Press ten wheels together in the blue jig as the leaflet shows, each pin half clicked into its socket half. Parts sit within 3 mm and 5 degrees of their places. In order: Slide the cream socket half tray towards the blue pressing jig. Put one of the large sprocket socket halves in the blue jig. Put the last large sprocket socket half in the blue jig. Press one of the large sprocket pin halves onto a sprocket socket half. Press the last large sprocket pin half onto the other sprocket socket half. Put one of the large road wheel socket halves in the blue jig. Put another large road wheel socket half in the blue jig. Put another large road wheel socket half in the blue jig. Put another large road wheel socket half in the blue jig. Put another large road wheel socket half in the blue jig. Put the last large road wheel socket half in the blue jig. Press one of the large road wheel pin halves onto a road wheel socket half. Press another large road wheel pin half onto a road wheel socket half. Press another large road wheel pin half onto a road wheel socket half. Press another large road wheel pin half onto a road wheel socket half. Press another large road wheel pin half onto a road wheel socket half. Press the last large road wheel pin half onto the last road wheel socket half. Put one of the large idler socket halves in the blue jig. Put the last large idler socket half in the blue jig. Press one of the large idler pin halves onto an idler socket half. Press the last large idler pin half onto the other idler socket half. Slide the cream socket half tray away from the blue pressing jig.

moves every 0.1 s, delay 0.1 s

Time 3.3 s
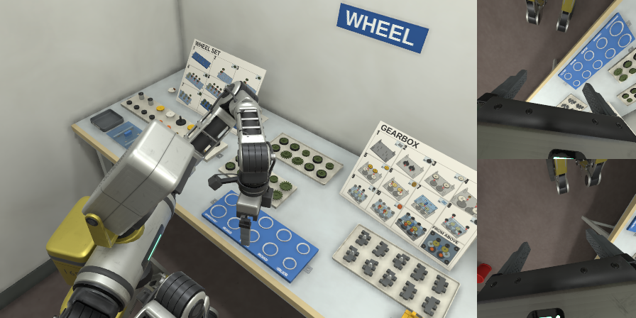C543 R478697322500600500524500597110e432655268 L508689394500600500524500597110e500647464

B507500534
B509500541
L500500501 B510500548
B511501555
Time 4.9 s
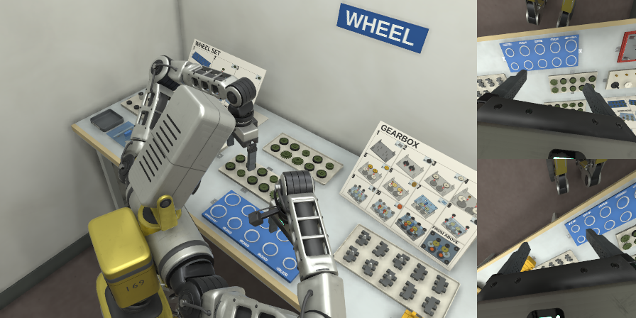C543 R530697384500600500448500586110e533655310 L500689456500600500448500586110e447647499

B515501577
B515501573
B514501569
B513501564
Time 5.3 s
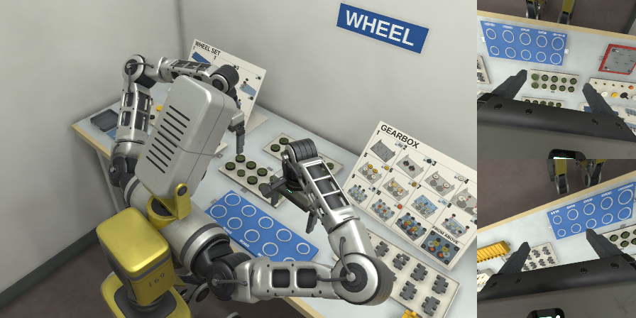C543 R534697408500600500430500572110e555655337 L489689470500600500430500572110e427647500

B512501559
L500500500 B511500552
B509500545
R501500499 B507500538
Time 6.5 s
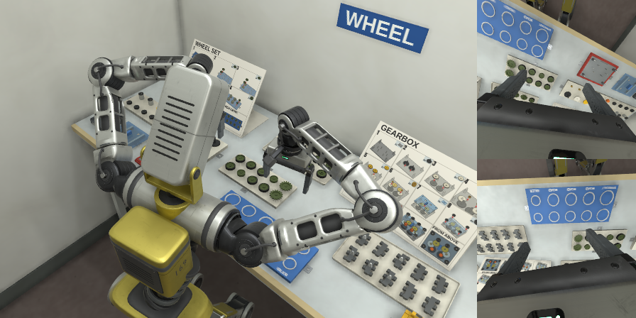C543 R533697435500600500414500551110e572655376 L473689484500600500414500551110e403647496

R501502504500502500460
R502504509500505500460
R503507517500509500460
R503509523500513500460
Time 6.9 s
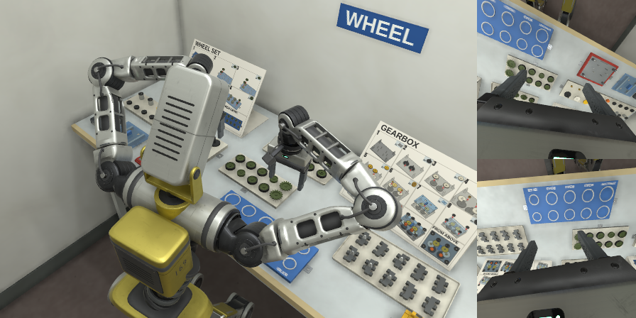C543 R533698438500600500417500555070e572655377 L473689484500600500414500551110e403647496

R504511528500516500460
R505513531500518500473e494492523
R506514533500518500500e493492524
R506513534501518500500
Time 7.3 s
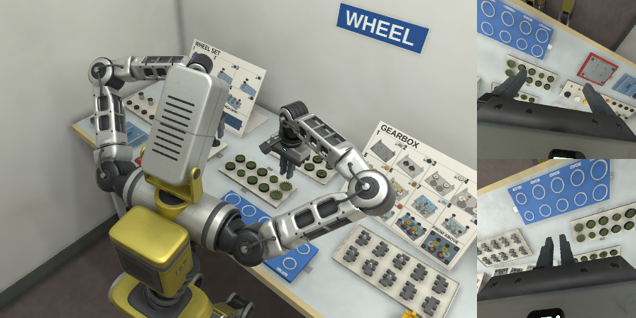C543 R535703450500600499433500574014e571652386 L473689484500600500414500551110e403647496

R506513534501519500500
R506513533501519500500
R505513533500518500500
R505513533500518500500
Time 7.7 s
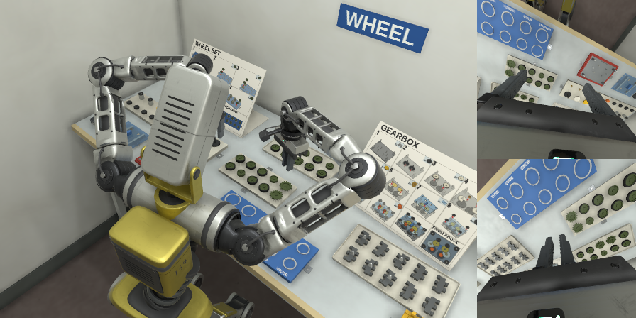C543 R538709465500600500456500590014e568651398 L473689484500600500414500551110e403647496

R506514533501518499500e489499527
R506514533501518499500e488500527
R505513533501518500500e489503528
R505513533500519500500
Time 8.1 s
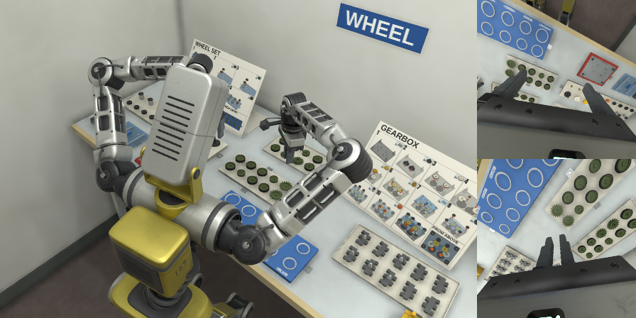C543 R540715479500600500481500598014e564651410 L473689484500600500414500551110e403647496

R506513533500519500500
R505513533501518500500
R505513533501518500500
R506514533501518500500
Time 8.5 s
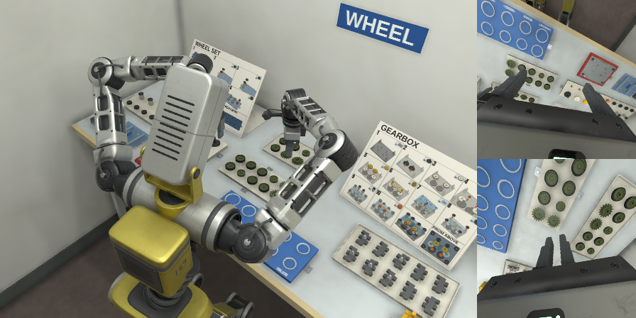C543 R543720493500600500509500600014e559655422 L473689484500600500414500551110e403647496

R506515533500518500500
R505515533500518499500
R504517532501518499500
R505519530501519500500
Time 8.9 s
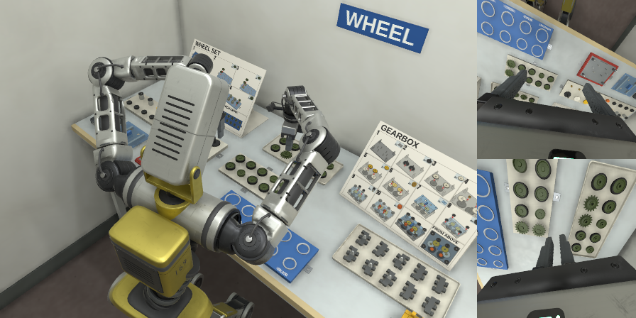C543 R545727508500600499536501593014e552663435 L473689484500600500414500551110e403647496

R505522527501519500500
R505525525500518500500
R503528520500515499500
R502530515501512499500
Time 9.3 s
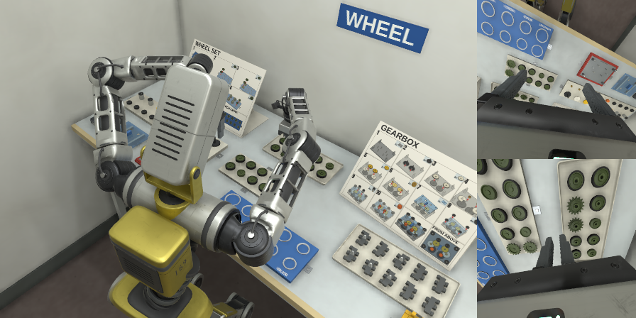C543 R547737519499600499560501580014e543675446 L473689484500600500414500551110e403647496

R502529509501507500500
R502526505
R501521502
R500516501
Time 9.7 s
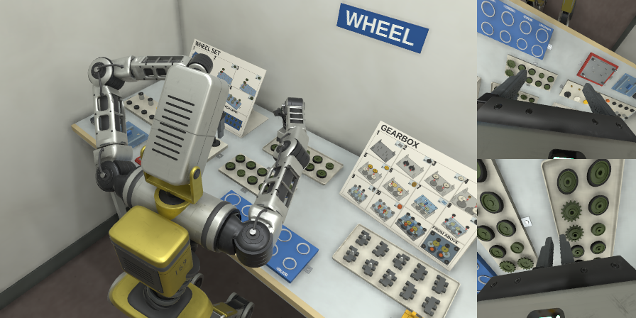C543 R547749522499600500567500574014e538686451 L473689484500600500414500551110e403647496

R500512500e503510500
R500508500
R500504500
hold
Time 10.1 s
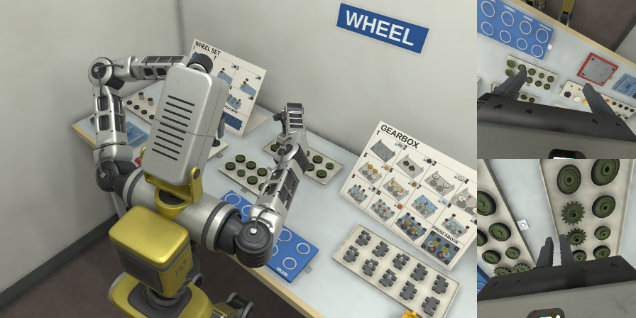C543 R547753522499600500567500574014e538690451 L473689484500600500414500551110e403647496

R500500500
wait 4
R504502496
R508504492
R510506490
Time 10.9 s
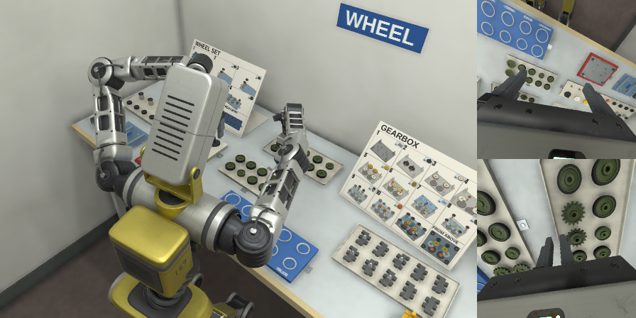C543 R548754522500600500567500574014e539690451 L473689484500600500414500551110e403647496

R508509492
R504512495
R501515499
R500513500
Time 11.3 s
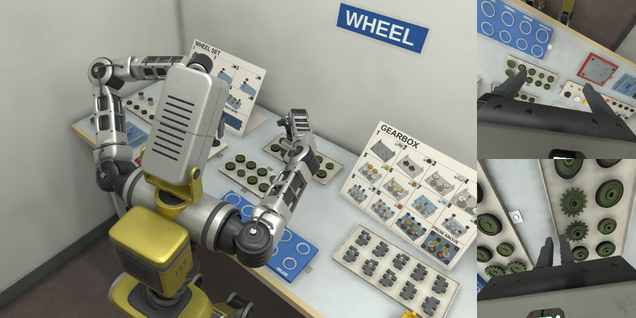C543 R551758519500600500567500574014e545689448 L473689484500600500414500551110e403647496

R500510500500500499500
R500505500
R500502500
hold
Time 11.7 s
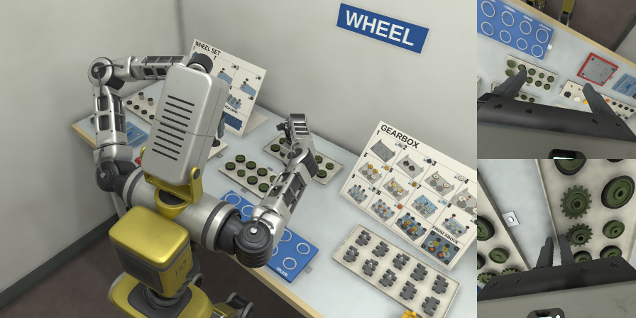C543 R551762519500600500567500574014e545691448 L473689484500600500414500551110e403647496

hold
R500500500500500500486
hold
hold
hold
